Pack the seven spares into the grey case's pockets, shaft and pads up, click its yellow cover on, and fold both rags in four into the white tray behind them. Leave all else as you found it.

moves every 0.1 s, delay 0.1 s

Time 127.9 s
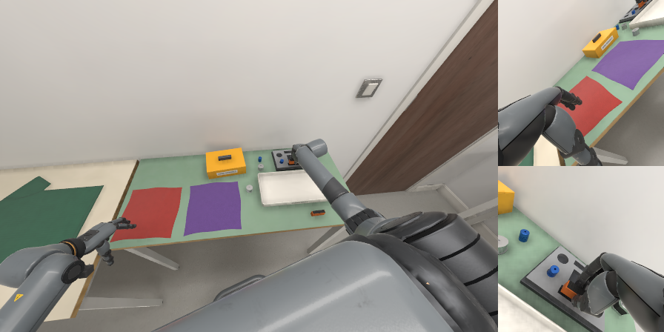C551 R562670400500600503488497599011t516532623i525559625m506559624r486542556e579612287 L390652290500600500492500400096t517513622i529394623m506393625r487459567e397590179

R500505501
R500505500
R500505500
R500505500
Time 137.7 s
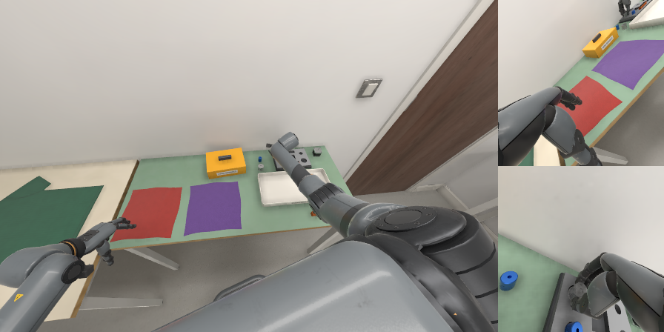C551 R544674417501600503514497599021t517528623i525566625m506565624r486543556e557607305 L390652290500600500492500400096t517513622i529394623m506393625r487459567e397590179

Rt501514496i499491497
R500500500
Ri499490497m500495498
Rt502514496
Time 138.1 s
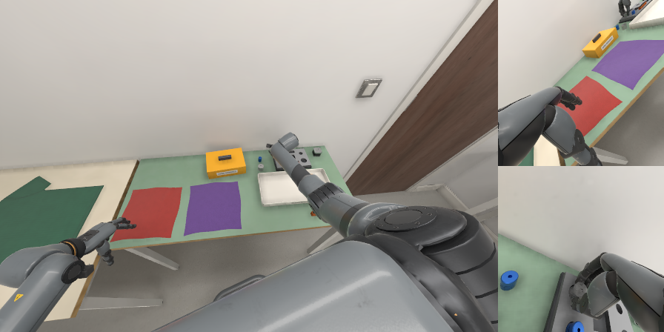C551 R544675417500600503515497599021t517528623i525566625m506565624r486543556e556607305 L390652290500600500492500400096t517513622i529394623m506393625r487459567e397590179

hold
hold
hold
Rt501510497i499492498m500496499
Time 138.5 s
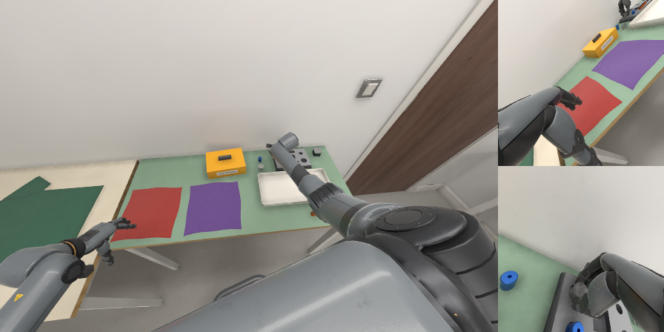C551 R544675417500600503515497599021t517528623i525566625m506565624r486543556e556607305 L390652290500600500492500400096t517513622i529394623m506393625r487459567e397590179

Rt500504499i500497499m500499499
Rt500499500i500501500m500501500
R500499499t500499500i500501500m500501500
Rt500498500i500502500m500502500
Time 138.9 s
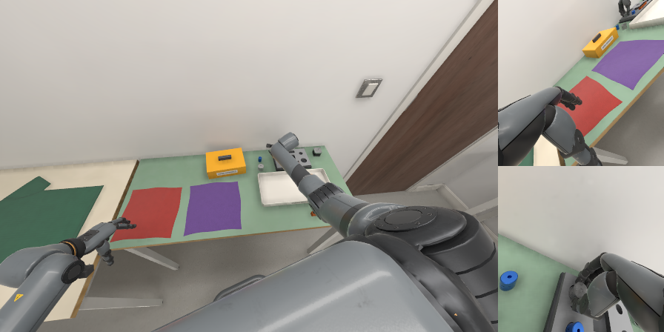C551 R544675417500600503515497599024t516527623i525568625m506566624r486543556e556607305 L390652290500600500492500400096t517513622i529394623m506393625r487459567e397590179

Rt500498500i500502500m500503500
Rt500495500i501506500m500506500r500499502
Rt500495500r500499505
Rm500504500r500499505
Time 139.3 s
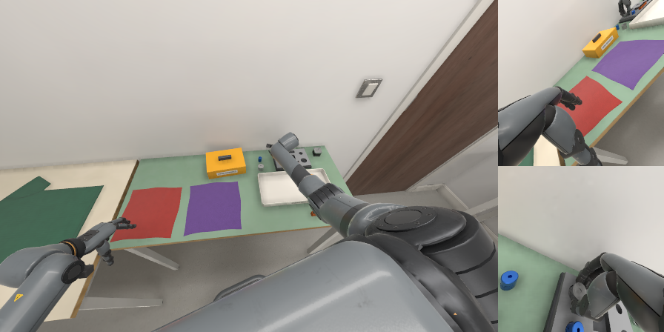C551 R544674416500600503515497599032t516523623i526572625m506571624r487542558e557608305 L390652290500600500492500400096t517513622i529394623m506393625r487459567e397590179

Rr500499505
Rr500499505
Rr500499504
R500498500r500499503
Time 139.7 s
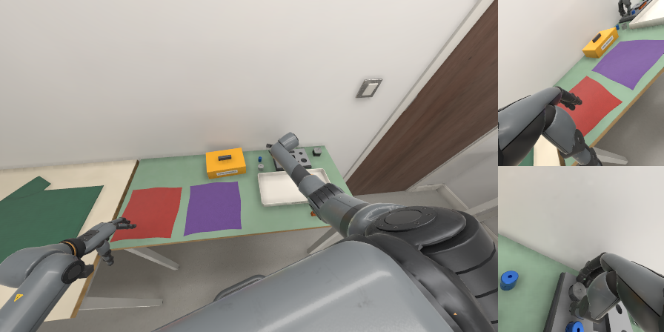C551 R544674416500600503515497599037t516521623i526574625m506574624r487541565e557607305 L390652290500600500492500400096t517513622i529394623m506393625r487459567e397590179

R497491498500502500500
R492484494500504500500t501496500i500502499m500503500
R482485486499509500500
R473489480499514500500i500502500
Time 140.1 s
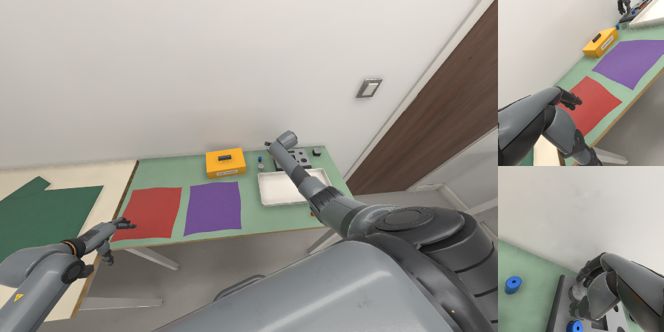C551 R542671415500600503517497598039t516520623i526575625m506575624r487540567e557609303 L390652290500600500492500400096t517513622i529394623m506393625r487459567e397590179

R469494477499516500500
R468497477499516500500
R468500477498517500500e481505493
R469502478498517500500e486501498
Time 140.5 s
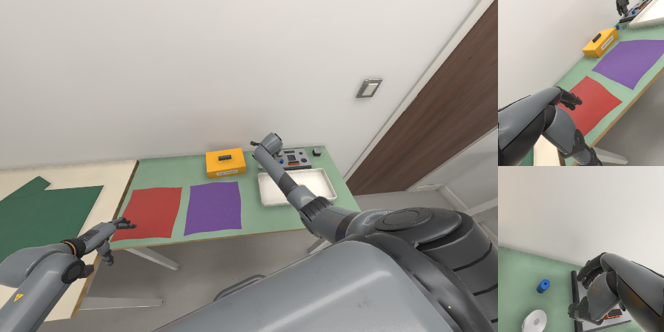C551 R529667404500600502542498591044t517517623i526577625m506577624r487540567e551613297 L390652290500600500492500400096t517513622i529394623m506393625r487459567e397590179

R472504481499514500500e491499501
R477507483499512500500e493498502
R485509489499508500500e496497504
R491510494499505500500e500497505
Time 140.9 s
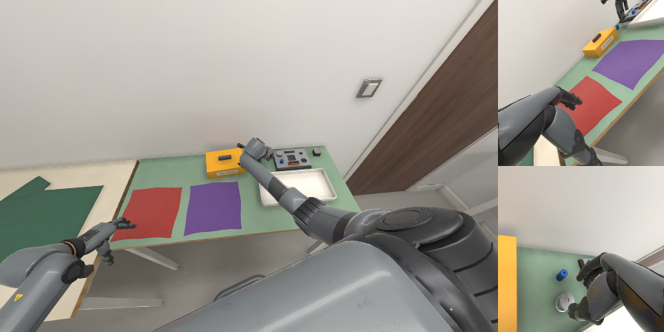C551 R517670396500600500560500580044t517517623i526577625m506577624r487540567e546613297 L390652290500600500492500400096t517513622i529394623m506393625r487459567e397590179

R497507497e501498503
R499502499
hold
hold
R500505500
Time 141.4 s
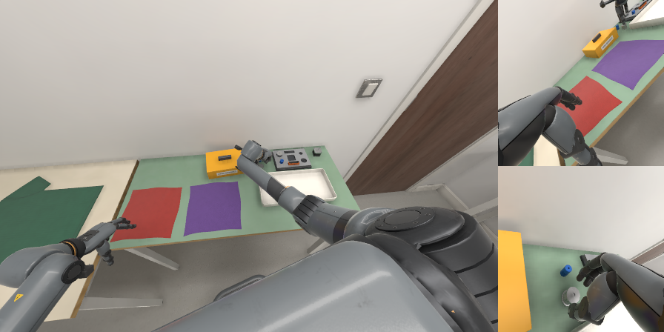C551 R516672395500600500562500579044t517517623i526577625m506577624r487540567e546613298 L390652290500600500492500400096t517513622i529394623m506393625r487459567e397590179

R500510500
R500512500
R500511500t500503500i500497500m500498500
R500509500t500508500i499492500m500492500
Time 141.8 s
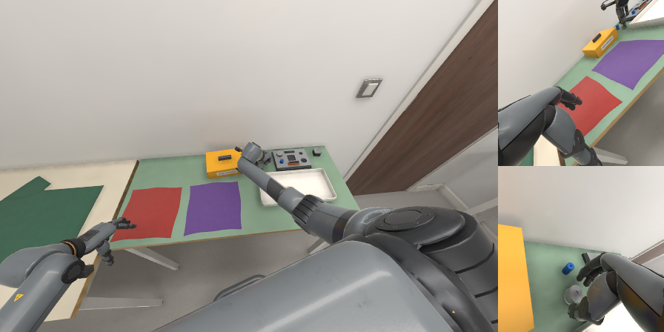C551 R516675395500600499562500579044t517517623i526577625m506577624r487540567e545612298 L390652290500600500492500400096t517513622i529394623m506393625r487459567e397590179

R500507500t500512500i499488500m500488500
Rt500511500i499489500m500489500
Ri499495500m500495500
Rt500500499m500499500
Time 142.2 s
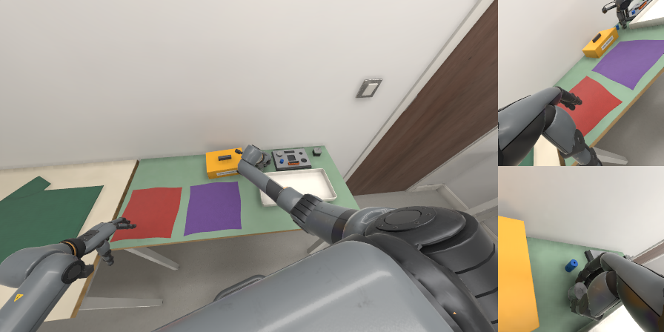C551 R516679395500600499562500579024t517526623i525567625m506566625r487540567e544612298 L390652290500600500492500400096t517513622i529394623m506393625r487459567e397590179

Rt501508498i500495498m500497498r500500498
Rt502516496i499491497m500493497r500500497
Rt502518495i499491497m500493497r500500497
Rt502519495i499489497m500492497r500500497
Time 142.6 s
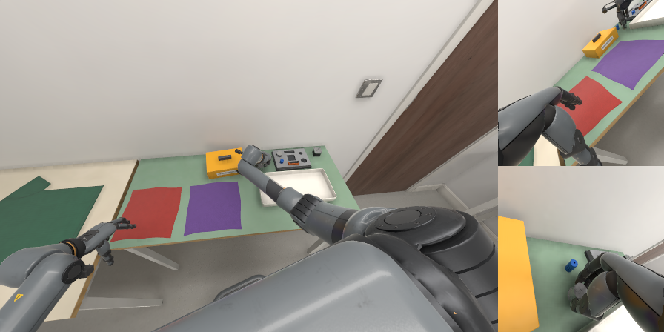C551 R516679395500600499562500579022t517527623i525565625m506565624r487540565e544612298 L390652290500600500492500400096t517513622i529394623m506393625r487459567e397590179

Rm500491497r500500497
Rr500500497
Rr500500497
R500498500t501512497i499492498m500494498r500500497
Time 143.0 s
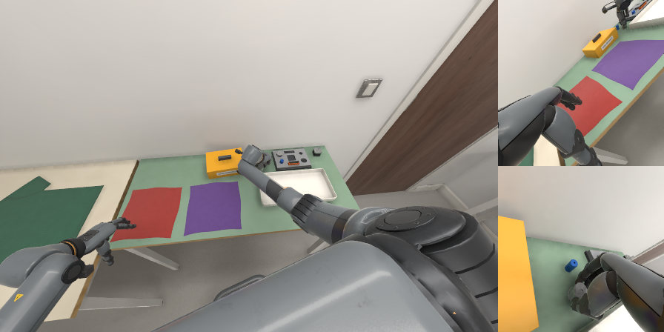C551 R516679395500600499562500579021t517528623i525565625m506564624r487540561e544612298 L390652290500600500492500400096t517513622i529394623m506393625r487459567e397590179

R502488500500499500500
R506477501500498500500r500501498
R518471503500493500500
R531471505500488500500
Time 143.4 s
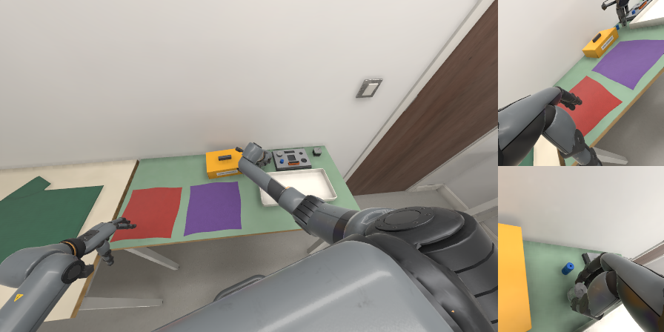C551 R517673395500600500561500580021t517527623i525565625m506564624r487540558e546613297 L390652290500600500492500400096t517513622i529394623m506393625r487459567e397590179

R543479508500485500500t502514497i499491498r500502499
R548489509501483500500t502516495i499490497m500493497e543498493
R550496509501482500500t502518495i499489497m500492497
R549499509501482500500
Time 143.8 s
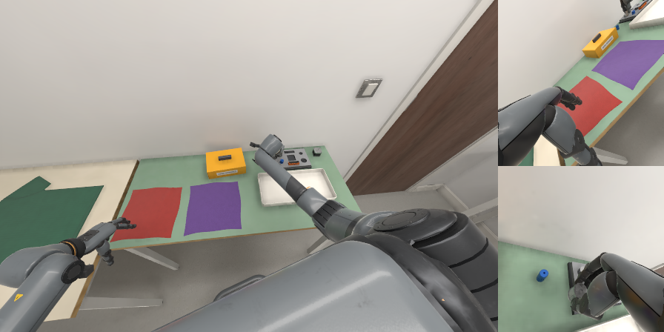C551 R534665399500600500542500591021t517527623i525565625m506564624r486543556e562614294 L390652290500600500492500400096t517513622i529394623m506393625r487459567e397590179

R549500508501482500500
R549499508501482500500
R549500508501482500500
R549502508501482500500
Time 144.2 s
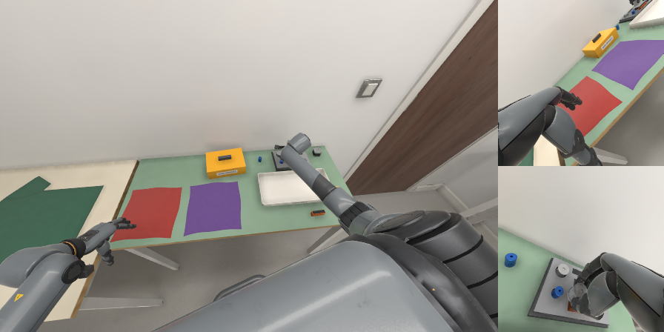C551 R555665402500600502516498599021t517528623i525565625m506564624r486543556e578610292 L390652290500600500492500400096t517513622i529394623m506393625r487459567e397590179

R544506507500484500500
R536509507500487500500
R523512504501492500500
R513513502501496500500
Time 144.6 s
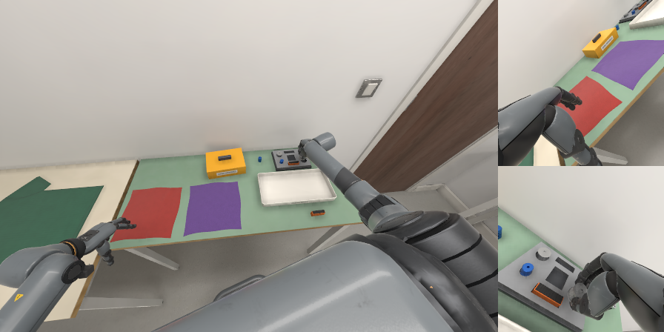C551 R573667406500600502491498600021t517528623i525565625m506564624r486543556e588603294 L390652290500600500492500400096t517513622i529394623m506393625r487459567e397590179

R505508500
Rt502512497i499492498m500494498
hold
hold
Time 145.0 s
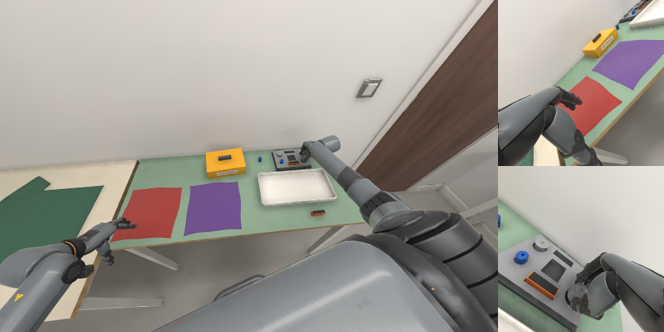C551 R577671406500600503488497599021t517527623i525565625m506564624r486543556e588602295 L390652290500600500492500400096t517513622i529394623m506393625r487459567e397590179

R500501500
R500503501
R500504501
R500504500
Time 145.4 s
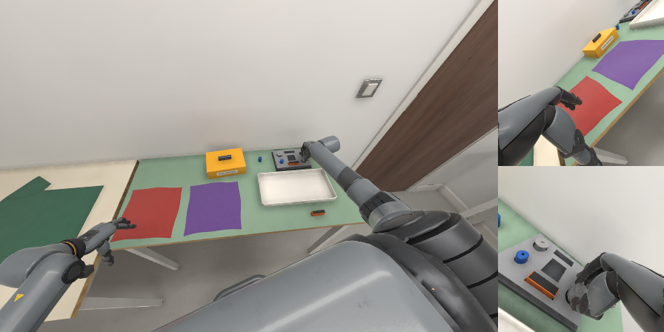C551 R577671407500600503488497599021t517527623i525566625m506564624r486543556e588602295 L390652290500600500492500400096t517513622i529394623m506393625r487459567e397590179

R500505500
R500505500
R500505500
R500504500
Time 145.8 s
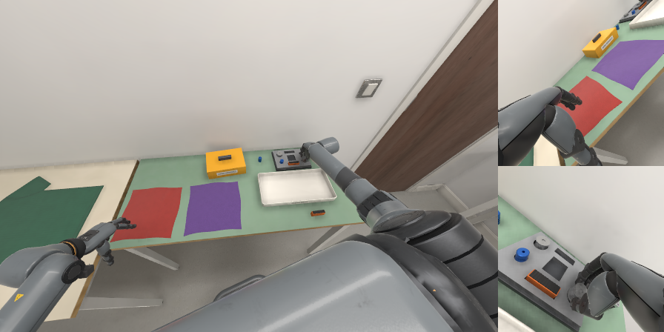C551 R577674407500600503488497599021t517527623i525566625m506564624r486543556e587602296 L390652290500600500492500400096t517513622i529394623m506393625r487459567e397590179

R500504500
R500504499
hold
R500500500t501515496i499491497
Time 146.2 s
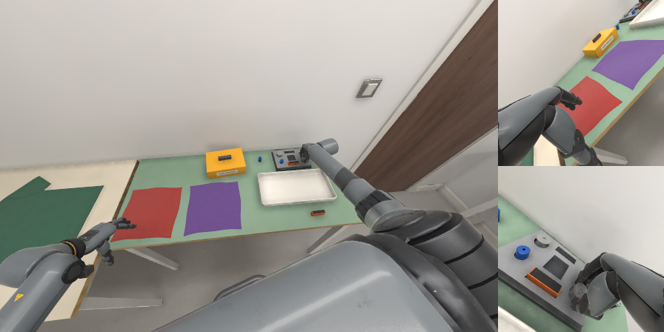C551 R577675407500600503488497599021t517527623i525565625m506564624r486543556e586603296 L390652290500600500492500400096t517513622i529394623m506393625r487459567e397590179

Rt502516495i499489497m500493497
hold
Ri499490497
hold
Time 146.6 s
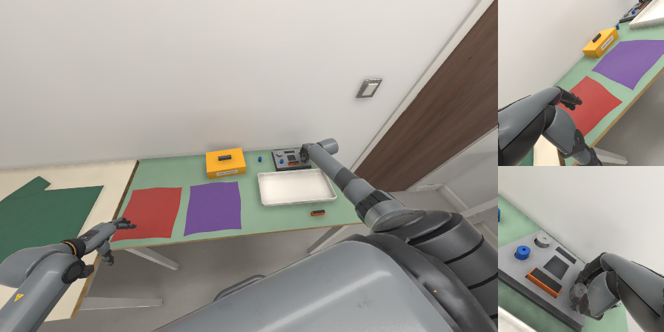C551 R577675407500600503488497599021t517527623i525565625m506564624r486543556e586602296 L390652290500600500492500400096t517513622i529394623m506393625r487459567e397590179

hold
Rt502516496 L501498500t500499500m500501500
Rt501508499i500495499m500497499 L504492503500497500500t500494502i499506501m500506500
Rt500499500i500501500m500501500 L509485507500494500500t500489502i499511501m500512500
R501499499 L518486513500490500500t500486501i499511500m500512500
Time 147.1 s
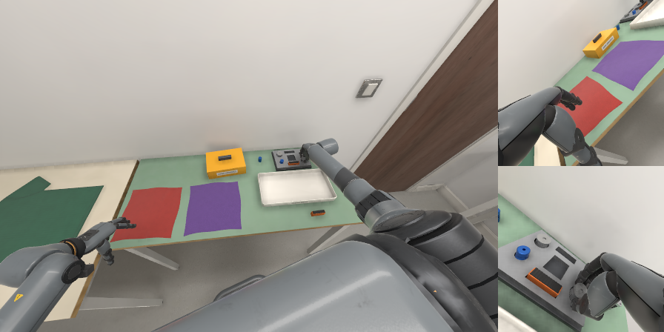C551 R577675407500600503488497599021t517527623i525565625m506564624r486543556e586602296 L391651290500600500494500400096t517511622i529396624m506395625r487459567e398590179

R501497499t500499500i500502500m500502500 L525491517500486500500t500489500i499512500m500512500
R500488500t500499500i500502500m500502500 L528496519500483500500t500491499i499512500m500512500
R500476500t500497500i500503500m500503500 L530498518500483501500t500489500i499513500m500512500
R499462498500499500500t500494500i501506500m500507500r500498504 L532499514500483501500t500486500i499512500m500512500
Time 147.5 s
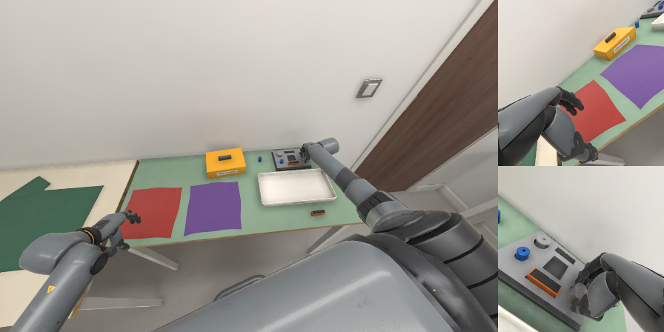C551 R577674406500600503488497599026t517525623i525568625m506566624r486543556e587602295 L399647296501600500511500401071t517497624i527410625m506409625r487459567e403600184

R497452495500498501500r500497506 L534500510500483500500t500488500i499512500m500512500
R491452485500494501500t500498500r500498507 L536500503500483500500t500490500i499507500m500511500
R484458474500491500500r500500506 L537500497500483501500t500492500i500505500m500505500
R478471464499487499500 L540500491500483501500t500498500i500503500m500504500
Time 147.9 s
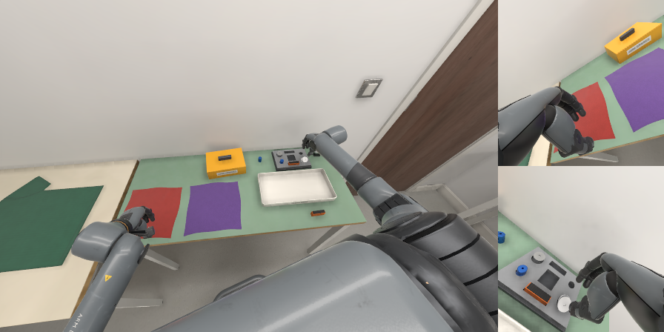C551 R575655403499600504484496599037t517520623i526574625m506573624r487540562e596598290 L415646302501600499539499408038t517481624i526427625m506427625r487459567e415612190

R473484458498484500500r500500502 L542500486500483500500t500497500m500502500
R471493455499483500500r500500501 L543501482500483500500t500497499i500502499m500503499
R471498454499483500500 L542503481500484500500t500498500i500501500m500501500
R470501454498482500500 L537506483500486500500
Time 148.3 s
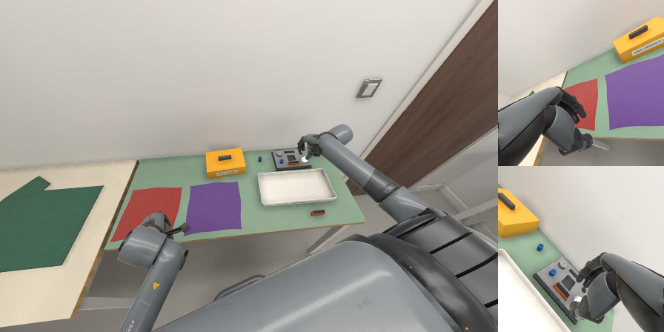C551 R565646386500600503463497593037t517520623i526574625m506574625r487540566e605595279 L433647296501600500562499422029t517476624i526430624m506431624r487459567e430618190

R470501454498482500500 L530509485499488500500m500499500
R470502454499483500500 L519512490499492500500e512501497
R470503454499483500500 L510513495500496500500
R473506460498485500500 L503509498
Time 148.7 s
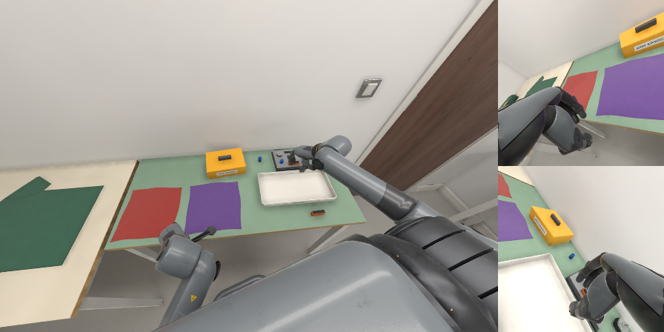C551 R552646366500600502441498580037t517520623i526574625m506574625r487540566e610592268 L446650290501600500575499434029t517476624i526431625m506431624r487459567e440619188

R477510466498487500500
R485514478499491500500
R493515488499495500500
R498509496
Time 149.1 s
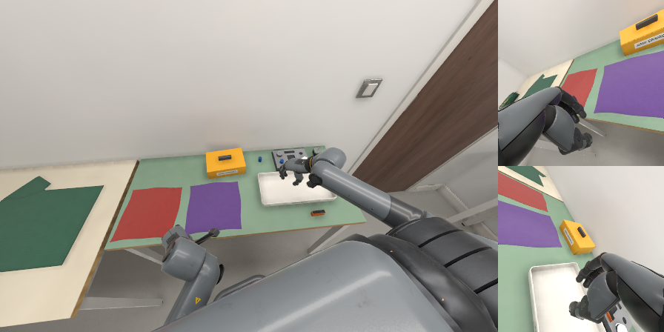C551 R543649352500600501427500568037t517520623i526574625m506574625r487540566e612590264 L447652290501600500576499435029t517476624i526431625m506430624r487459567e441619188

R499503499
hold
hold
hold
B497500494
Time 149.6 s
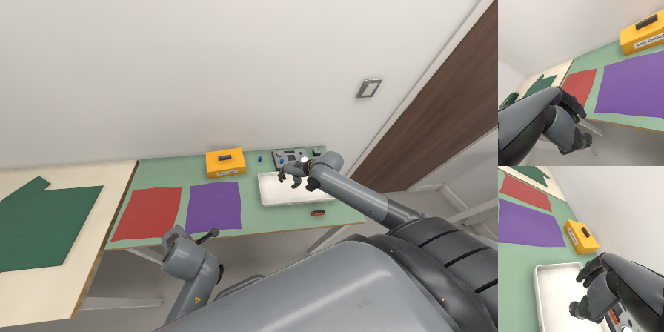C551 R542652350500600500426500567037t517520623i526574625m506574624r487540566e612591263 L447652289501600500576499435029t517476624i526431625m506430624r487459567e440619188

B492500483
B487500470
R502499497 L502499498 B482501459
B478501449
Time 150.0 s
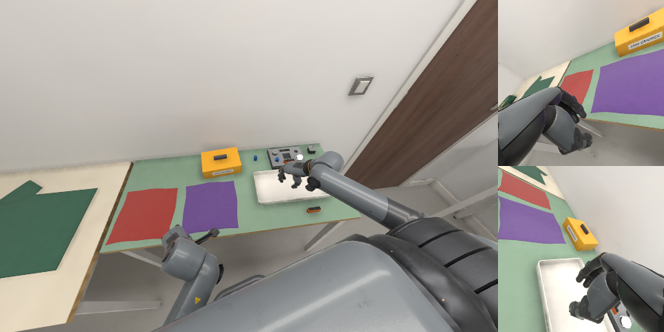C551 R542652350500600500426500567037t517520623i526574625m506574625r487540566e613591263 L447652289501600500576499435029t517476624i526431625m506430624r487459567e441619187

R502499498 B474501441
L500500500 B470502435
L500500500 B467502428
B466502425
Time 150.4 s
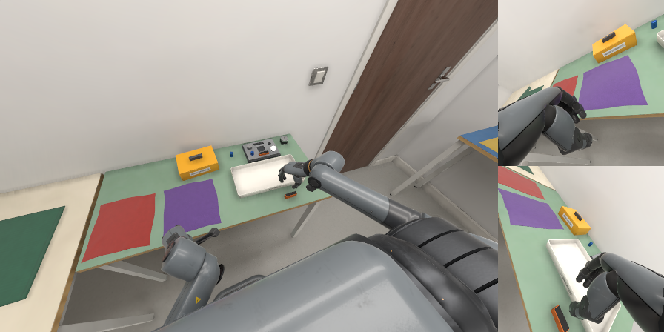C551 R543652350500600500426500567037t517520623i526574625m506574625r487540566e612590263 L447652289501600500576499435029t517476624i526431625m506430624r487459567e441619187

B465503423
B465503422
R500500500 B466503425
B467502430
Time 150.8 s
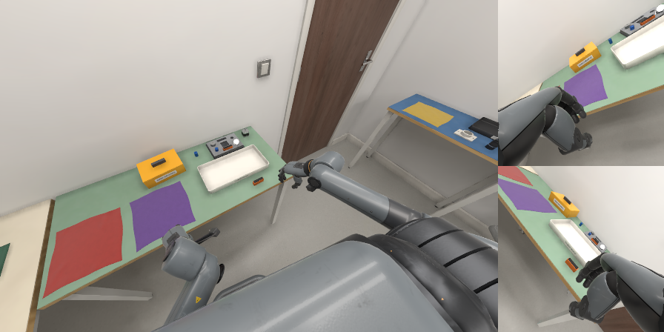C551 R542652350500600500426500567037t517520623i526574625m506574625r487540566e612591263 L447652290501600500576499435029t517476624i526431625m506430624r487459567e440619188

B470502435
B473502442
B477502449
R498500501 B481501461
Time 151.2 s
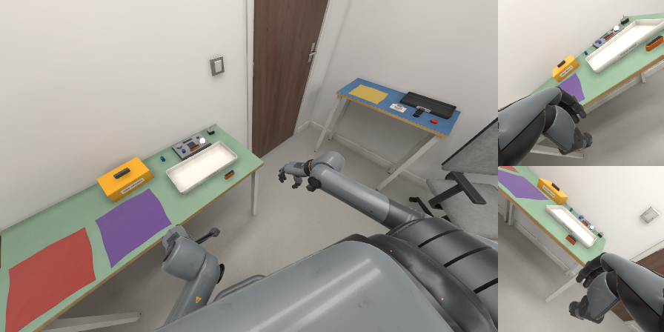C551 R543652350500600500426500567037t517520623i526574625m506574625r487540566e612590263 L447652290501600500576499435029t517476624i526431625m506430624r487459567e440619188

B486501472
B492501484
R498501501 L498500500 B498501493
R498501502 B506500497
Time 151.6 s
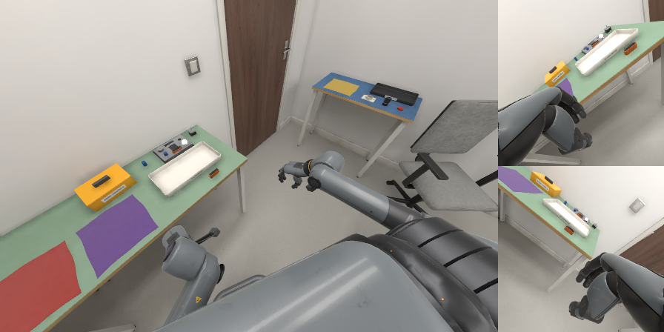C551 R542652351500600501426500567037t517520623i526574625m506574624r487540566e612591264 L447652290501600500576499435029t517476624i526431625m506430624r487459567e440619189

B516500494
B526500489
L499502503 B536500484
B545499480
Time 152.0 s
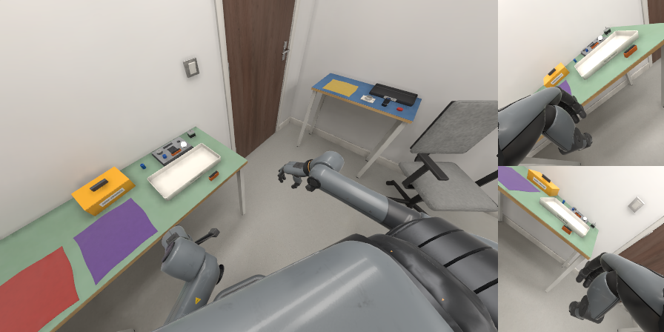C551 R542651351500600501426500567037t517520623i526574625m506574625r487540566e612591264 L447652290501600500576499435029t517476624i526431625m506430624r487459567e440619189

B552499478
R500501501 L500500502 B559499477
B563499477
B567498475
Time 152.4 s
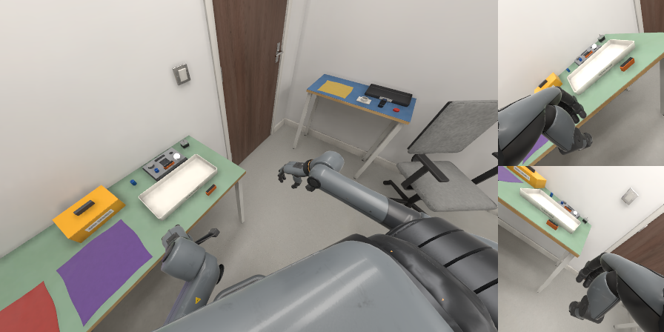C551 R542652351500600501426500567037t517520623i526574625m506574625r487540566e611591266 L447652290501600500576499435029t517476624i526431625m506430624r487459567e439619192

B567498475
B567498476
B565498478
B560498479
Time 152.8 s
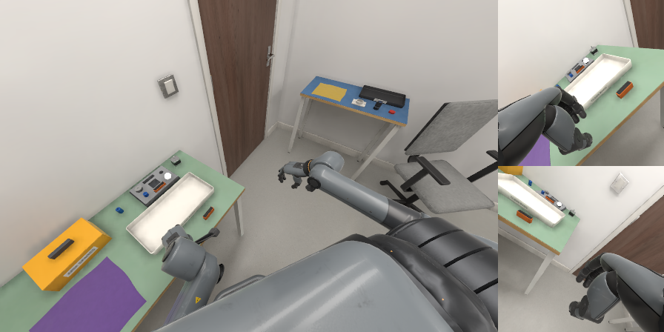C551 R542652350500600500426500567037t517520623i526574625m506574625r487540566e612591263 L447652290501600500576499435029t517476624i526431625m506430624r487459567e441619188

B554499482
B549499485
B541499487
R500499499 B531499489
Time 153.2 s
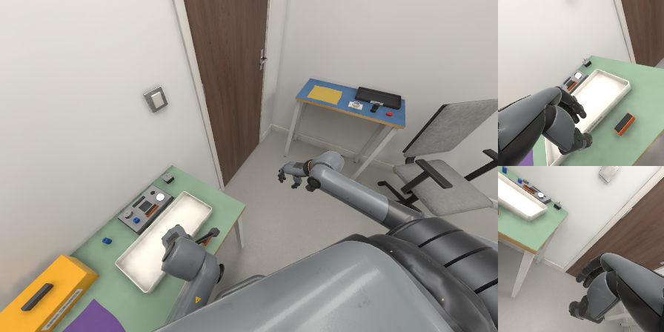C551 R542652350500600500426500567037t517520623i526574625m506574625r487540566e612591263 L447652289501600500576499435029t517476624i526431625m506430624r487459567e441619187

B521500494
L501499497 B511500498
hold
hold
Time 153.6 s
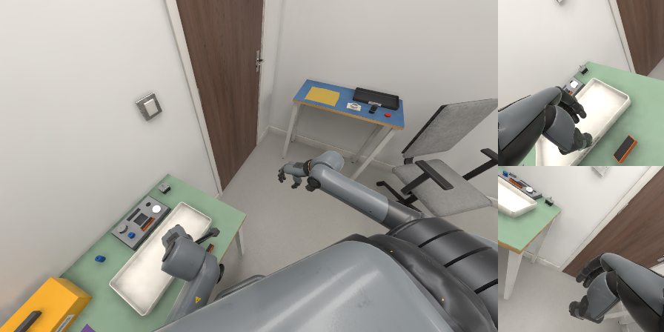C551 R542652350500600500426500567037t517520623i526574625m506574625r487540566e612591262 L447653289501600499576499435029t517476624i526431625m506430624r487459567e441619187

hold
hold
hold
L505502500501497502500
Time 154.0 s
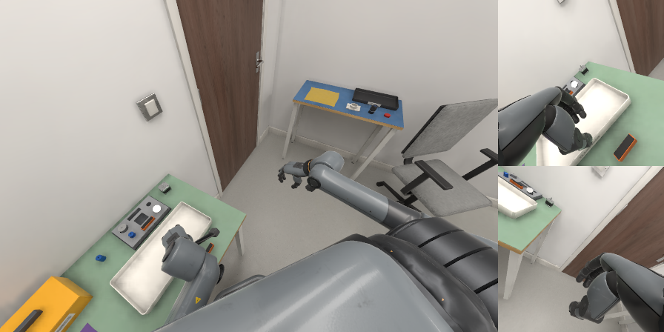C551 R542652351500600501426500567037t517520623i526574625m506574624r487540566e612591264 L447652290501600500576499435029t517476624i526431625m506430624r487459567e440619188

L512503499503494504500
L519506499504492506500
L523511499505490508500
L525519500506489508500
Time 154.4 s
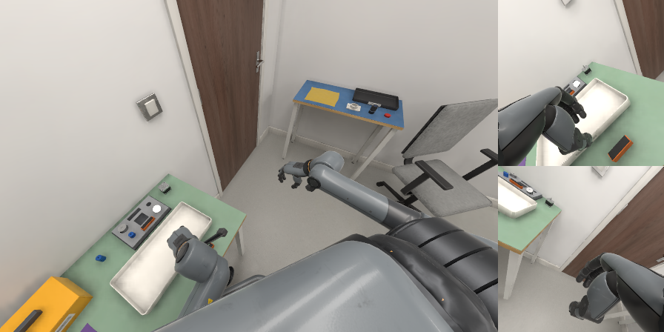C551 R542652350500600500426500567037t517520623i526574625m506574625r487540566e612591263 L450653290497600503580504440029t517476624i526431625m506430624r487459567e445620189

L523528501505490507500
L515531500503493505500
L508530499502496503500
L503524500
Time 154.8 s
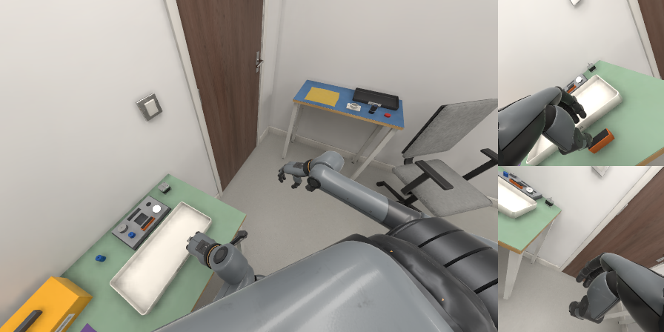C551 R542652350500600500426500567037t517520623i526574625m506574625r487540566e612591263 L460665290484598508587518454029t517476624i526431625m506430624r487459567e451621192

L501517500
L499509500
hold
L500500500
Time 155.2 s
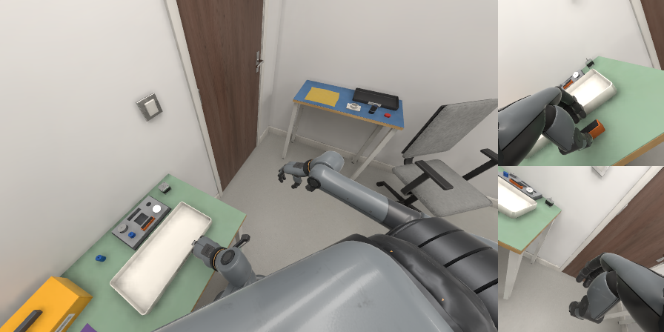C551 R542652350500600500426500567037t517520623i526574625m506574625r487540566e612591263 L461673290483598509587519455029t517476624i526431625m506430624r487459567e452621193

hold
hold
L498503500500499500500e496501502
L496507499501498500500
L496510499
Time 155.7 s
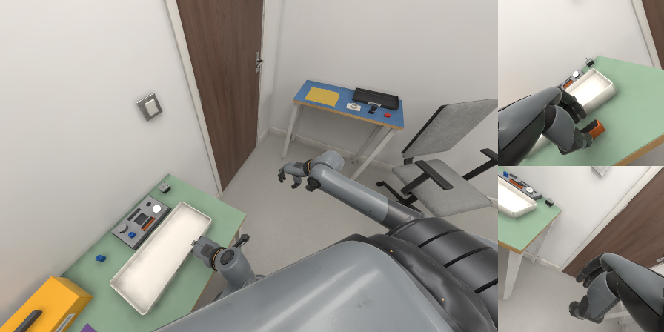C551 R542652350500600500426500567037t517520623i526574625m506574625r487540566e612591263 L461673290483598509588519456029t517476624i526431625m506430624r487459567e451621194

L498510499t500497500i500503500m500502500
L500508500t500494500i500505500m500504500
L500506500m500504500
Lt500495500i500505500m500504500
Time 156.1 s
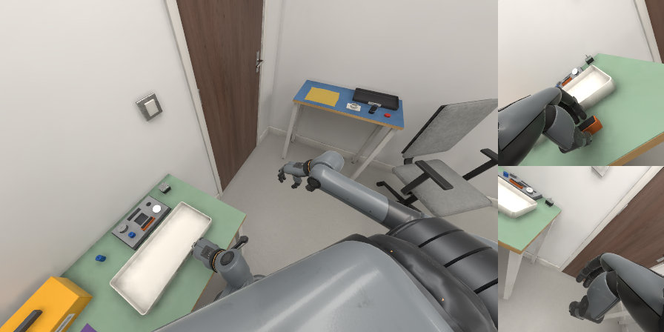C551 R542652350500600500426500567037t517520623i526574625m506574625r487540566e612591263 L460677290483598510588520457024t517473624i525433625m506432624r487459567e451621194

Lt500496500i500505500m500504500
L500500500t500496500i500505500m500504500
Lt499500500i500501500m500504500
Lm500502501
